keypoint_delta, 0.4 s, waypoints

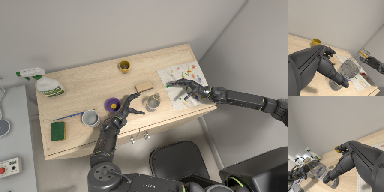R 276 796 308, -92 12 -37, -37 0 93, 81, tips 13 -10 103, 18 90 104, 3 89 105, -11 90 102, -23 86 87. L 66 816 235, 92 31 25, 26 0 -97, 81, tips 12 11 103, 18 -89 104, 3 -89 105, -11 -88 102, -23 -86 87. Camera 956, 10 94 32, 99 -10 0

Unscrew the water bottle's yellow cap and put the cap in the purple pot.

R500500500t500500500i500501500m500500500r500500500l500502499 L564528516t500499500i500500500m500500500r500498499l500498499
